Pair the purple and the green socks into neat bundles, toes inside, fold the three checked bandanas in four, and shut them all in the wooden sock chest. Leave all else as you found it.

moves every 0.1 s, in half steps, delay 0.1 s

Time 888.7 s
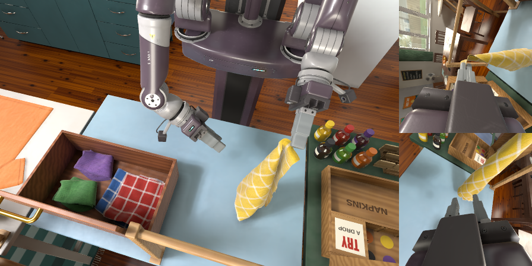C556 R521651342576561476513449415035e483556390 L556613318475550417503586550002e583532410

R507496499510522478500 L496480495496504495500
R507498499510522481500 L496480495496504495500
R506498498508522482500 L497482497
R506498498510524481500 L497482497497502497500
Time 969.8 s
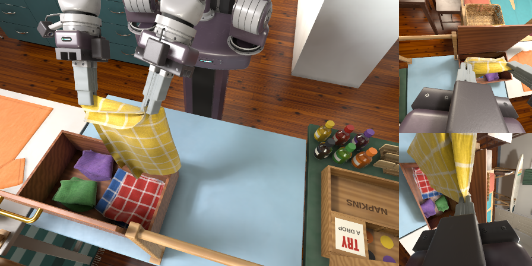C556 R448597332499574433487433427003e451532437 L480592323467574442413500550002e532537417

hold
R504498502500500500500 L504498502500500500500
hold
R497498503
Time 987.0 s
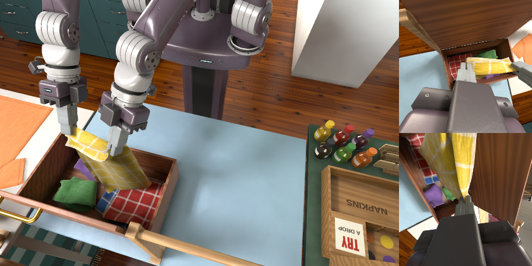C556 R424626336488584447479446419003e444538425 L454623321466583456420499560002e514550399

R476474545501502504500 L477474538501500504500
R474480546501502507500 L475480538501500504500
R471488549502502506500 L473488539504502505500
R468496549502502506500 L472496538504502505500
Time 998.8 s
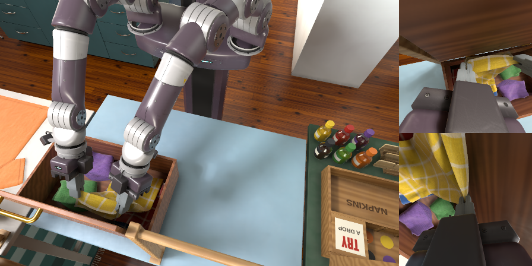C556 R423663307490585449478448418003e438572392 L454663298469582452419503558002e505582378

R500488497498500501500 L503496500
hold
hold
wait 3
R500500497 L504502502
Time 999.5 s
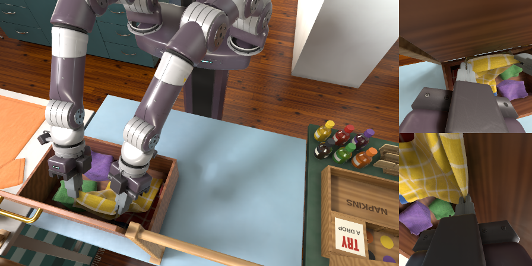C556 R423662307490585448478447418003e439571392 L454662297469582452419503558002e505582378

R499506493 L503506500497502500500
R498516489 L502512499
R495524485 L502518499497502500500
R495532485500500500500 L502522499
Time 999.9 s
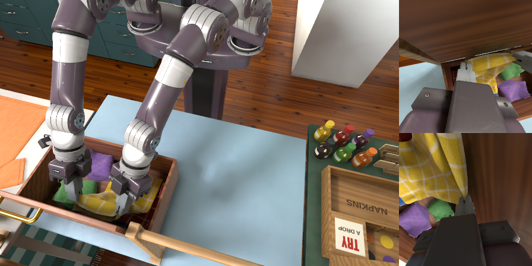C556 R422666304490585448478447418003e438576390 L454665297468581451419504559002e505584377

R498536491 L503524500497502497500
R500536500503500500500 L505526506499504496500
R502534509504500499500 L506524513502506496500
R504528517506500500500 L510522526505504493500
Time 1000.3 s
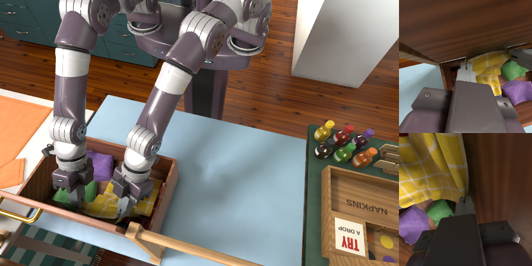C556 R422674303491586450478450417003e437582388 L454670298468581452421506561002e505587376

R508522527506500500500 L513518536509504492500
R511514531506498500500 L515512542512502490500
R509510529506498500500 L515506542512502490500
R506506522506500500500 L513504534509502492500
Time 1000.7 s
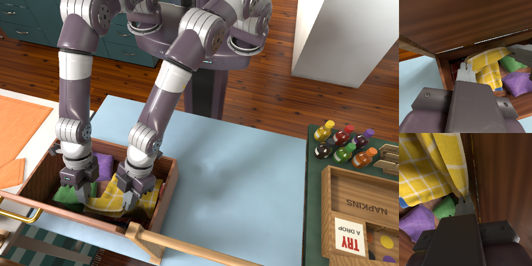C556 R423678309491588454479453414003e438581388 L456673305472586458423506563002e504584378

R503502513 L510502521506500495500
R501500507 L508500512505500496500
hold
hold
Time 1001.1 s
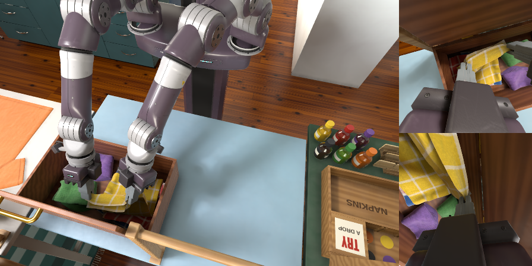C556 R424679311491589455479455413003e438580388 L457673308473588461423505564002e504583379

hold
hold
hold
hold
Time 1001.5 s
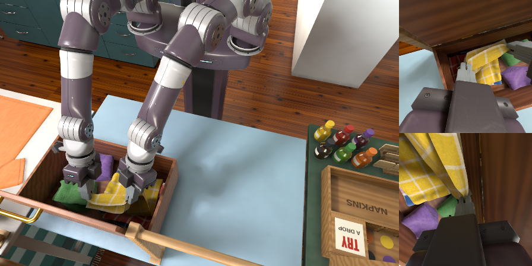C556 R424679311491589455479455413003e438580388 L457673308473588461423505564002e504583379

hold
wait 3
L505500503
R500500506501500502500 L507502508502500499500
R502504511503500500500 L507506515505502496500
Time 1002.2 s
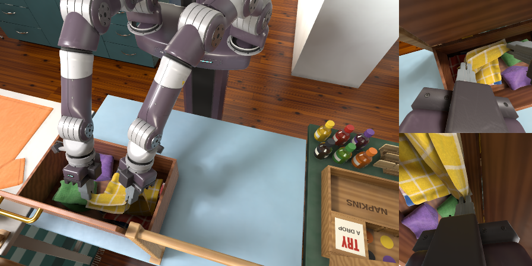C556 R424679311491589456479455413003e438580388 L457674308473588461423505564002e504583379

R506510519504498499500 L512514526508502493500
R507516526506498500500 L516522537511504491500
R506522532508500501500 L517528544514504488500
R506524532508500501500 L517532547514504488500
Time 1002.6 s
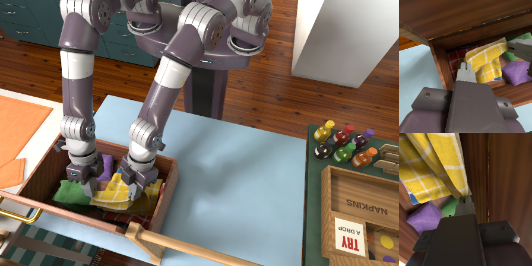C556 R425682315493591459480458411003e438580388 L458677313476591467425504566002e504583379

R506528532508500501500 L517536544514502488500
R506528532507500499500 L517538541514502488500
R506530532507500499500 L517540538512500490500
R505532530507500499500 L517542538512500490500
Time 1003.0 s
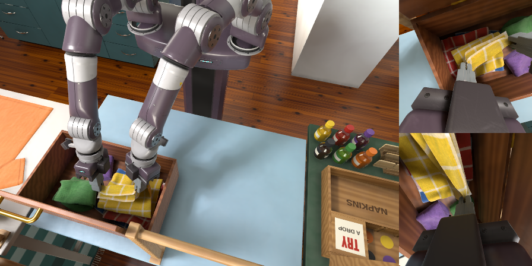C556 R427688322494593465480464409003e438582388 L460685321481595475426503567002e502586380

R504530526506502500500 L515540532511500491500
R504528523506502500500 L512540529509500492500
R503520516 L511532522508500493500
R501512510 L510520515
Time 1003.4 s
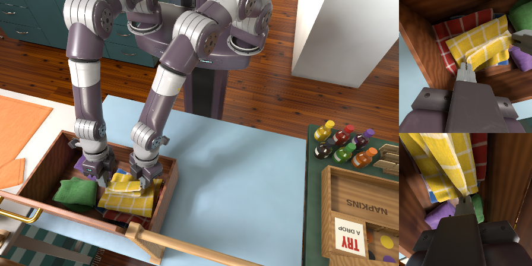C556 R428694327494595469479468407003e438584387 L461692327485597481426502567002e501589380

R500504506 L508508509
hold
hold
hold
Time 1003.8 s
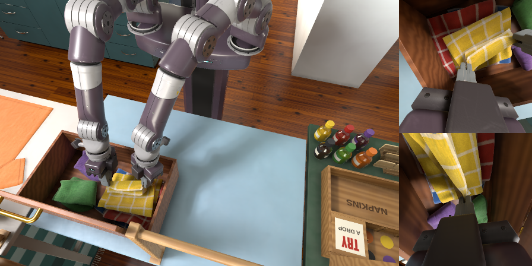C556 R429696329494595470479469407003e438585387 L462695328486597483426501567002e500590379

hold
R497492497 L507494502
R496484495 L506488500
R496472493 L505476496497500500500
R495466488496500501500 L503466492496500501500
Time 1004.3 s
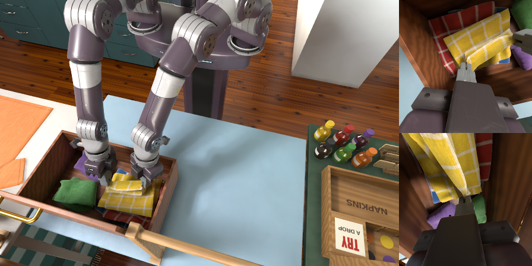C556 R428694328494595469479469407003e439584388 L461692327485597482426502567002e501589380

R495460485494500502500 L505458488494500502500
R493458482494502502500 L502456485494500502500
R493458480494502502500 L500458482493500504500
R492458475494500502500 L500460479493498504500
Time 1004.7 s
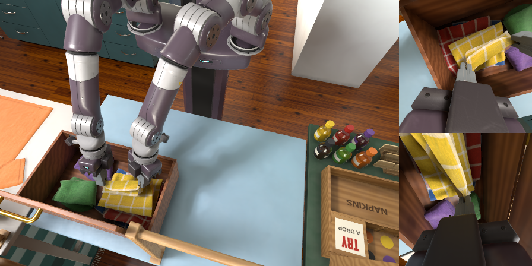C556 R427686324494594466479466408003e439579389 L461683324482596477426502567002e502583381

R490458474493500504500 L499458474491498505500
R490460474491502502500 L498460473491498505500
R490462474491502502500 L497462469488498505500
R491462471491500502500 L495462467488498505500
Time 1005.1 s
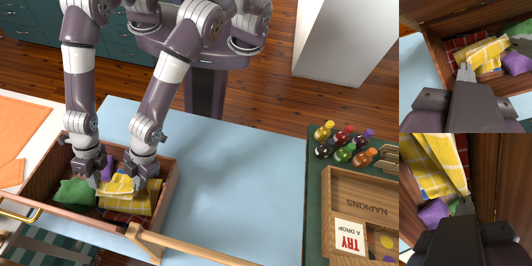C556 R426680320493592462480461410003e439577390 L459676318479593471424503565002e504581381

R490464467490500504500 L495466467490498506500
R488466465490502504500 L495468464490498506500
R490470464490502504500 L494472463490498506500
R490472464489502502500 L493476458488496508500
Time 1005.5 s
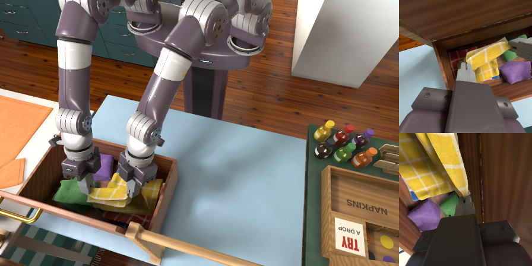C556 R424673312492589456480455413003e438576390 L457669309474589463423504564002e505579380

R490480464489504502500 L492482457487496509500
R490490467489504502500 L492490457485496510500
R491498468489502502500 L492500457484498509500
R493506474490502501500 L491506460485498507500
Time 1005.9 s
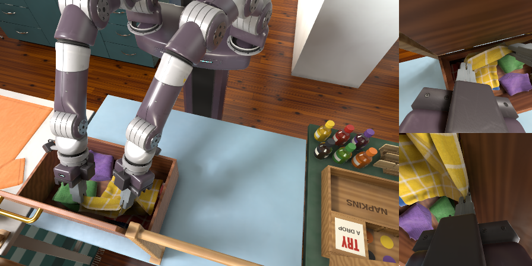C556 R422671304490586449479448417003e438579389 L455667300469583454421505562002e505583377

R497518484493502501500 L495520473488498508500
R500532494 L498534486491498505500
R501538502 L500540494
R501536504 L502536499
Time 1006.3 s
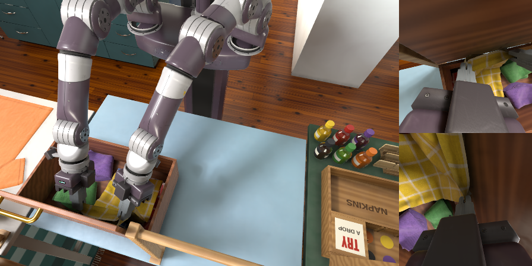C556 R421676302490584447478446419003e437583387 L454673296467579448421506560002e505588376

R501526504 L501526502498500501500
R501516504 L503518503
R503506503
hold
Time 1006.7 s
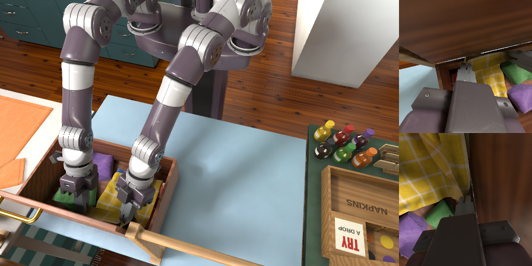C556 R422682303490584447478446419003e437588386 L454678295467579448421506560002e504593375

L501498502
hold
hold
hold
hold
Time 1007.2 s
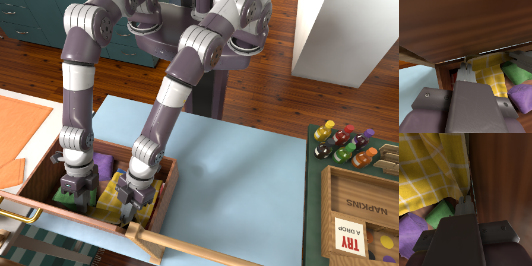C556 R422682303490584447478446419003e437588386 L454678295467579448421506560002e504594375

R503496503
hold
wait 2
R502498506 L502496509502500499500
R504498510503500500500 L506496516503502497500
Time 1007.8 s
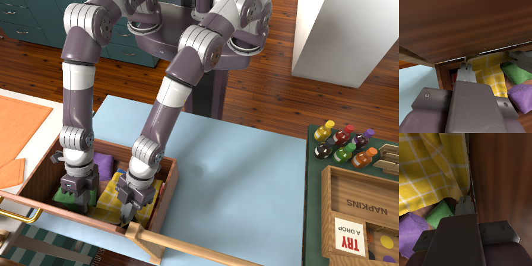C556 R422682303490584447478446419003e437587386 L454678296467579448421506560002e504593375

R506498519506498500500 L509496529508502493500
R508500527507498499500 L511498540512502492500
R509502532509498498500 L514498546513504491500
R509504532511500498500 L515500548513504491500
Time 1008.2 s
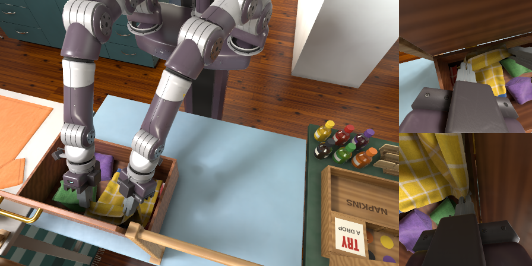C556 R423682307490586450479449416003e438586387 L455678302469583454422506562002e504590376

R508506530510498499500 L515504545514504488500
R509510532510498499500 L515512542514504488500
R508514533510498499500 L513518539514504488500
R506518532510498499500 L513524539514504488500
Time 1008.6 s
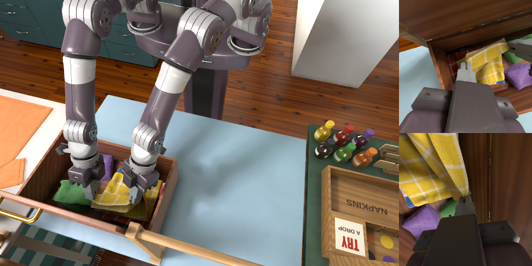C556 R425685314492590458480457412003e438583388 L458680312475590464425505565002e503585378

R508522530510500499500 L513528539515504490500
R508526530507500499500 L513532539515502490500
R506528529506500500500 L514536538513500491500
R504526526504500499500 L513536534511500491500
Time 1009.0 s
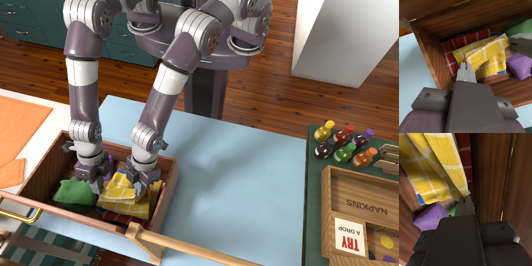C556 R427690320493593463480462410003e438584388 L460687319480594473426503567002e502587379

R505528524 L513538531509500492500
R503526521503500500500 L512536526508500493500
R501520513 L510528521
R498510507 L506518513503500497500
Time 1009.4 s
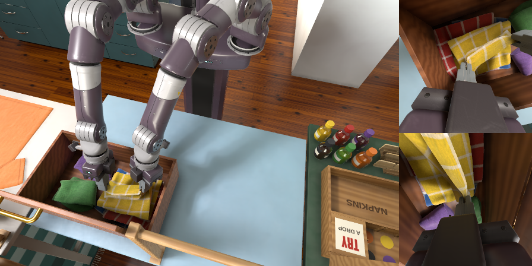C556 R428695324494593465480465409003e438586387 L461693324483596478426502567002e501590379

R498504504498502501500 L507510508
hold
hold
hold
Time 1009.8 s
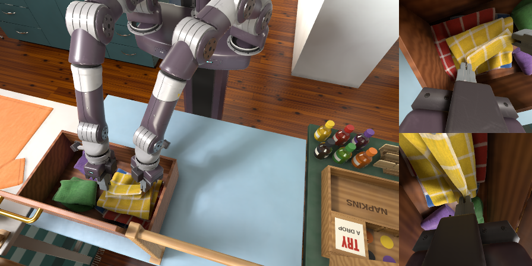C556 R428697325494593465480464409003e438587387 L461695325483596479426502567002e501591379

R496490498 L504494502
R495482497 L504486499499502498500
R495470494 L505472496497500500500
R495462494 L503460492496500501500
R494456490497500503500 L501452486494500502500
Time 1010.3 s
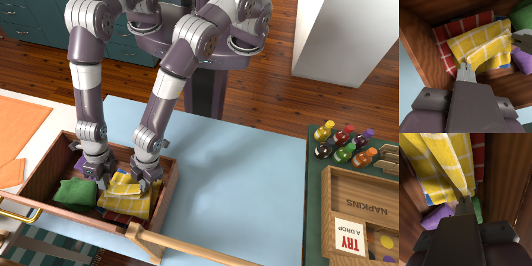C556 R428693324494593465480464409003e439583388 L461691324483596477426502567002e501588379

R493452485494500502500 L500450482493500504500
R491452481 L499452477491498505500
R490454477494502502500 L498452473491498505500
R490456474494502502500 L497454469491498505500
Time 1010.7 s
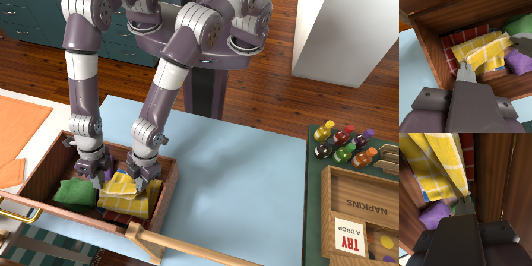C556 R427685321493593463480462410003e439579389 L460682320480594473425503566002e503583380

R491458471493500501500 L495456464490498506500
R488460468491502502500 L493460461488498508500
R488462465490502504500 L492462457488496508500
R487468461489502502500 L490468455488496508500
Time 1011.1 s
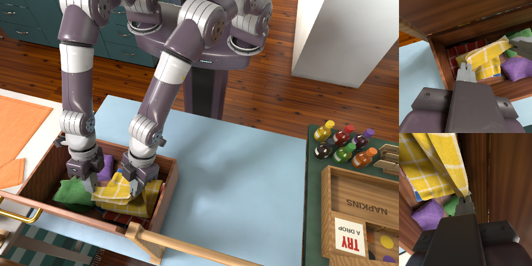C556 R425677315493591458480458412003e438577390 L458674313475591466424504565002e504580380

R487474458487502503500 L491476453487496509500
R487484461487504503500 L488484450484496509500
R491496465489504502500 L489494451482496510500
R492508473489502502500 L492508457484496512500
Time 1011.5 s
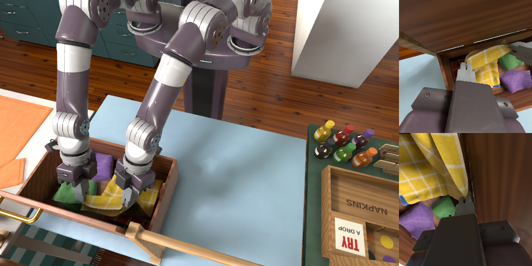C556 R423672306490586451479450416003e438580389 L455669302471585456422506562002e505584377

R494520481490502501500 L494520466485498510500
R498532494 L496530480490498506500
R500538503 L499536493
R502532506 L500530500
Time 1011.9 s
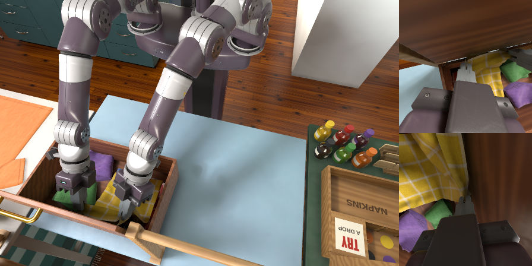C556 R422677302490584447478446419003e437584387 L454673296467580449421506560002e504589375

R501518504 L501518502498500501500
L501508502
hold
R501498502
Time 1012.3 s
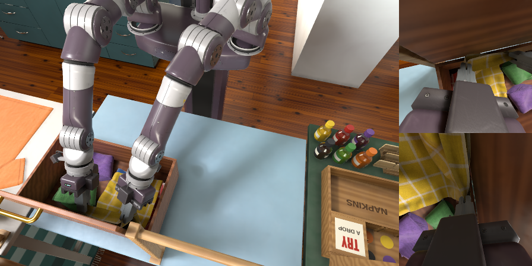C556 R422682303490584447478446419003e437588386 L454679295467579448420506560002e504593374

hold
hold
R503502503 L502500506502500499500
R502508506503500500500 L504506510503500497500
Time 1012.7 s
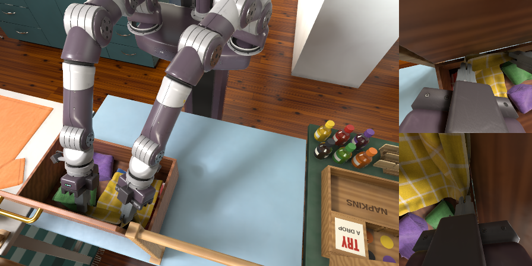C556 R422682303490584447478446419003e437588386 L454678295467579448420506560002e504593374

R502518509 L505514515506500498500
R502526509504500499500 L507522520510498496500
R503534513507500499500 L510526526512498495500
R505532515507500499500 L509528529513498494500
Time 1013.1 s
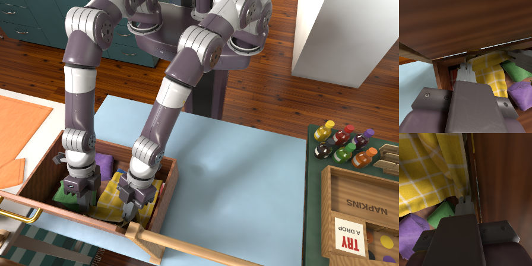C556 R422687304490586449478448417003e437592385 L455682299469582453420504560002e503594375

R506532519506500498500 L509526532513498494500
R506528519504500499500 L509524532512498492500
R506526522506500500500 L510524533512498492500
R507526523506500500500 L512524532512500492500
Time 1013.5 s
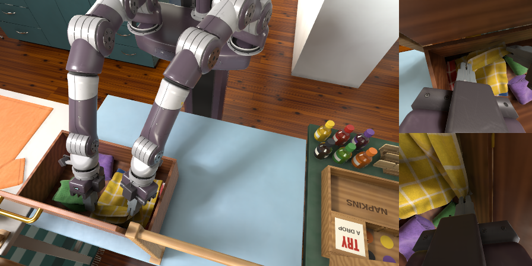C556 R423693307491588453477452415003e437594385 L456688304473587459420503559002e502595375

R505524524506500498500 L513524534513500494500
R505520524506500498500 L513522536512500492500
R505518524507500499500 L513520536512500492500
R505514524506502500500 L513516534512500492500
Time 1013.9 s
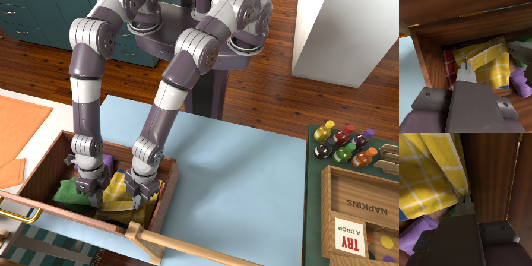C556 R424699312492590457477456413003e437596385 L458693311477592467419501559002e502596375

R503510521 L511510528510500494500
R501504513503500500500 L509506519506500495500
hold
hold
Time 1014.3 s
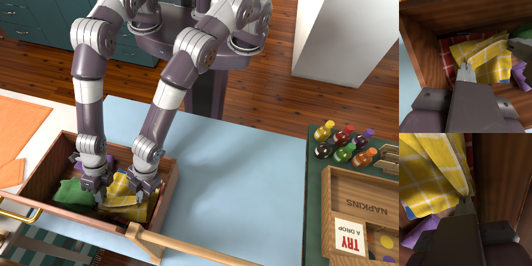C556 R426701316493591459477459412003e438596385 L459696316480594473419500559002e501596376

hold
hold
R498496501498502501540
R497496500498502501540
R496496501500500500540
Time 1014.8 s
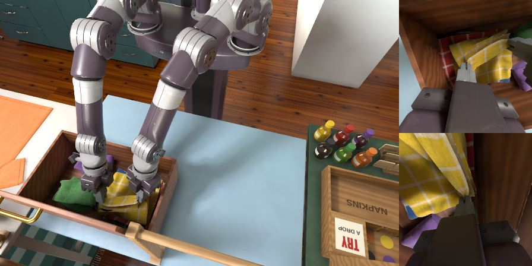C556 R426701316493591460477459412005e438596385 L459696316480594473419500559002e501596376

R500498503500500500540
R501498502500500500540
R501498502500500500521
hold
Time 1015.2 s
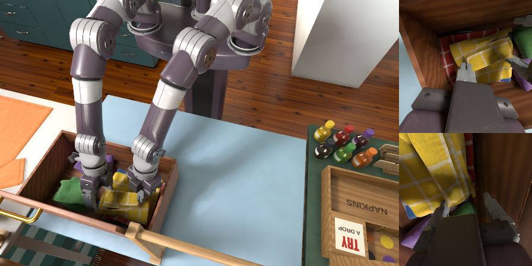C556 R425701316493591460477459412093e437596385 L459696316481595473419501559002e501596376

R501496502
hold
hold
hold
R503498503501500502500
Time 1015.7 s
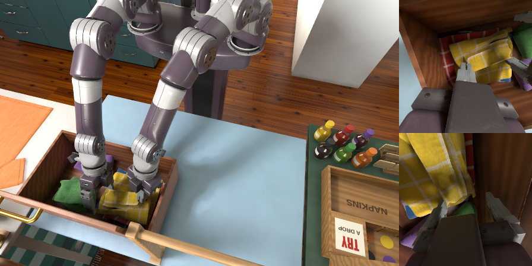C556 R425701316493591460476459412094e437596385 L459696316481594473420501559002e501596376

R501500504503500500500
R502500506507500499500
R504500507509500498500
R505500509510500499500
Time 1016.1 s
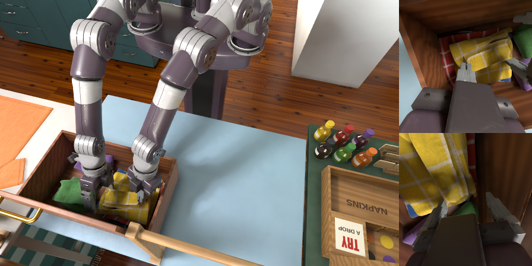C556 R425702316493593463476463410094e437597385 L459696316481594473420501559002e501596376

R505500512511500498500
R506500513511500498500
R506500516510500496500
R506502516511500498500
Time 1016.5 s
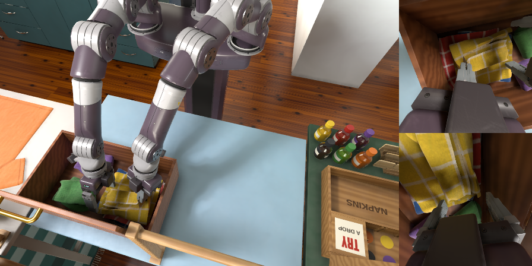C556 R426702318494595471476470408094e438597384 L459696316481594473420501559002e501596376

R507502515511500498500
R510502518511500498500
R511500522511500498500
R513500524511500498500
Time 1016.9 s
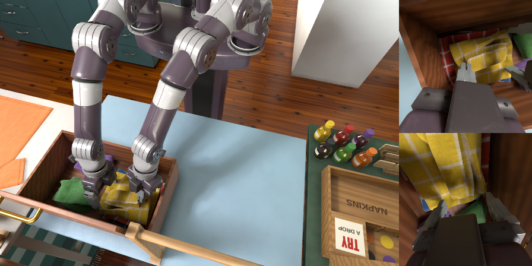C556 R427703322496598479476479405094e438598384 L459696316481594473420501559002e501596376

R514500525510500496500
R515500529510500496500
R513498531509500498500
R512498532509500498500
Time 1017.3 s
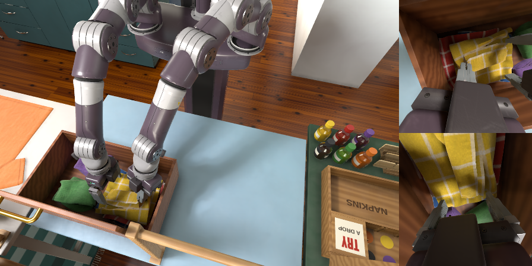C556 R430703327498599487475486404094e439597384 L459696316481594473420501559002e501596376

R513498534507500499500
R513498531507500499500
R512496526
R508498522504500499500
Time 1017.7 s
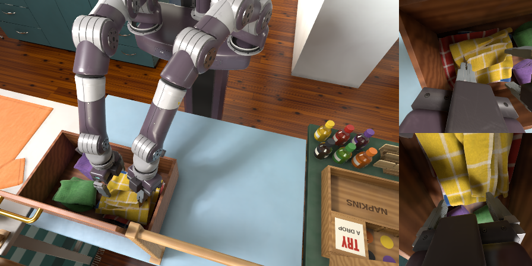C556 R433703334499600492475492404094e440593385 L459696316481594473420501559002e501596376

R505498515
hold
hold
R501498502500500500481 L503498503500500500526
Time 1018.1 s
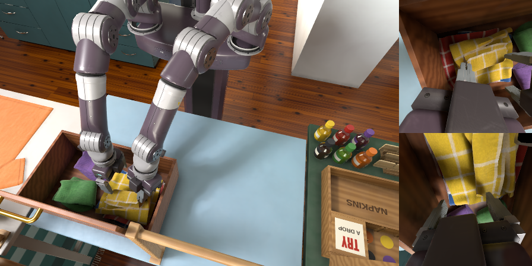C556 R433703336499600493475493403094e440593385 L459696316481594473420501559002e501596376

hold
L501498502
hold
hold
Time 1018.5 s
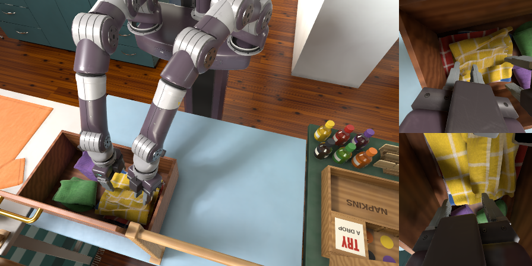C556 R433703336499600493475493403075e440593385 L459696316481595473420501559028e501596376

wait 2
R501494502 L501496507502500499500
R500490500 L502492514505500496500
R502480499 L504478526507500496500
R500472497498500501500 L509462540509500495500
